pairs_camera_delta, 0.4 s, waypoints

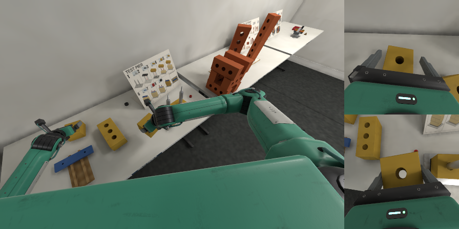R -125 52 631, -46 21 86, 60 -65 48, 95. L -619 73 689, -35 -26 90, 90 -34 25, 110. Base. Camera 687, 0 -60 -80

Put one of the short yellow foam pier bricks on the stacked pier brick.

R: position x=+69 y=-124 z=-76 rotation rx=-0.1 ry=+2.5 rz=+3.2 grip=-1 | L: position x=+0 y=+0 z=+0 | base forward=+0 left=+0 turn_left=+0.0
